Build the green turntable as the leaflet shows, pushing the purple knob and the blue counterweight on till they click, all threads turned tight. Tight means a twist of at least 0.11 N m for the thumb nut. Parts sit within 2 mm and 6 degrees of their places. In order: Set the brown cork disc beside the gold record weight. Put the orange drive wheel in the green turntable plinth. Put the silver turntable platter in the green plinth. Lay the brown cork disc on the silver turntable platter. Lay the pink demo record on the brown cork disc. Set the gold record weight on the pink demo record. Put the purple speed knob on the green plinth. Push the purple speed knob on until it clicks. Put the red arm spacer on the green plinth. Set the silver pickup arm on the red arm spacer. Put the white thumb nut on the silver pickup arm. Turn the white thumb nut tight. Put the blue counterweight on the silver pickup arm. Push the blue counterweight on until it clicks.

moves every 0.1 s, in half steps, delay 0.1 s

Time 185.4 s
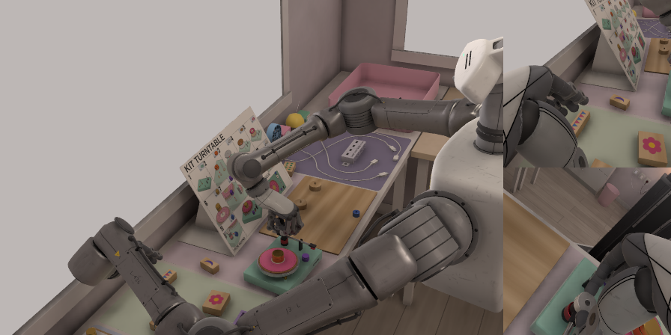C531 R506760593500600501587500451008t517533622i519568623m507547575r489543566e560677614 L430736525548586516520508402104t509510633i525388635m507387635r489387631e476703437

R504498501497602501500t501510497m500500497r500501497e557504551
R504498501499602502500t501510497m500500497r500501497
R504498501499602502500t501510497m500500497r500501497e576498557
R504496501499602502500t501510497m500501497
R506498502499600502500t501510497r500501498e577480549
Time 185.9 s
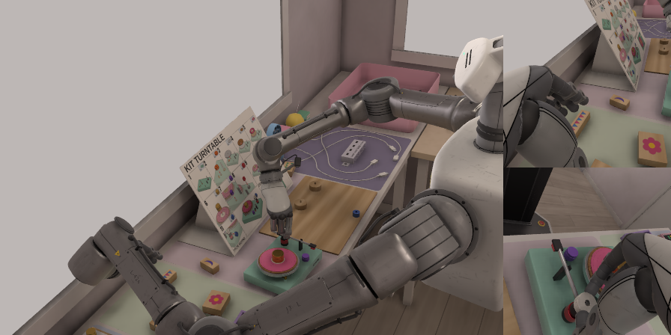C531 R506760594501600501510501401008t517533622i518568623m507547570r489545562e577676628 L430736525548586516520508402104t509510633i525388635m507387635r489387631e476703437

R506498502499596504500t501510497m500501498r500502499
R504498501499584504500t501510497e549462530
R504498499499572502500t500510497e524450516
R504498501499566502500t500510497e508442509
R504498499499558504500t500510497e520482510
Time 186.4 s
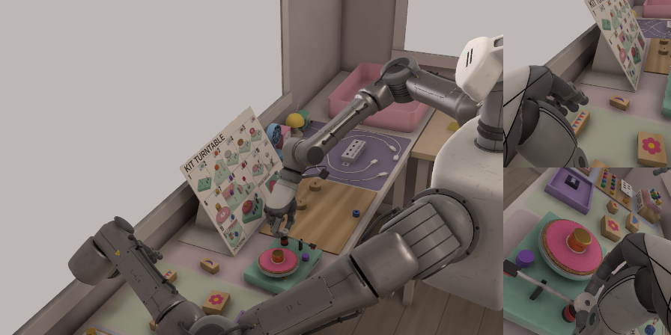C531 R506760594502600501436502423009t517533622i518569623m507548567r489547560e592666637 L430736525548586516520508402104t509510633i525388635m507387635r489387631e476703437

R506498495499552502500t500510497e552558514
R506498495499552502500t500510497
R505500497501564503500t500510497
R505500497501582503500t500510497
R505496497501576504500t500505498i501495498
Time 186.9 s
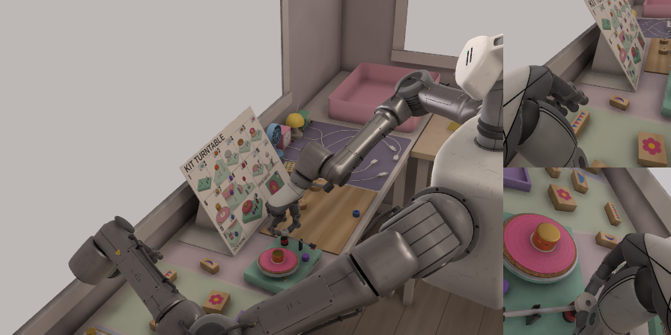C531 R507760594502600500405502470009t517533622i518569623m507548567r489547560e603678640 L430736526548586516520507402104t509510633i525388635m507387635r489387631e476703437

R503498499501542504500t500499500i500499500
R503498499i500500499
R503498497502502501500t500499500i500501500
hold
Rt500499500i500501500
